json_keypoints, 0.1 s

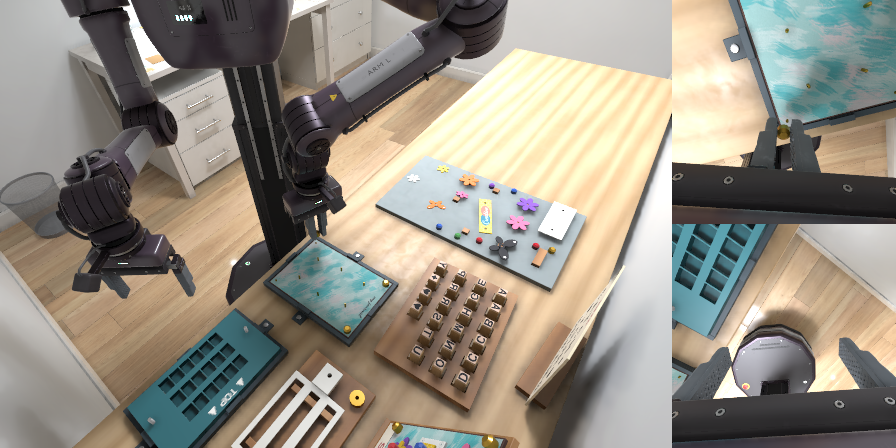R 502 -104 109, 0 0 -100, 0 -100 0, 110. L 328 173 55, 0 0 -100, 50 -87 0, 13. Base. Camera 876 243 646, -69 -4 -72, 0 100 -5
{"right": {"points": [502.5, -103.8, 229.0, 502.3, -39.0, 108.9, 502.3, -169.0, 109.2]}, "left": {"points": [327.6, 172.8, 175.2, 335.8, 158.9, 55.1, 319.5, 187.1, 55.2]}, "base": [0.0, 0.0, 0.000]}

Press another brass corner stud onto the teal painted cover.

{"right": {"points": [502.6, -103.5, 229.1, 502.4, -38.7, 109.0, 502.4, -168.7, 109.2]}, "left": {"points": [328.5, 168.2, 159.0, 333.8, 159.1, 39.0, 323.8, 176.4, 38.9]}, "base": [0.1, 0.0, 0.000]}
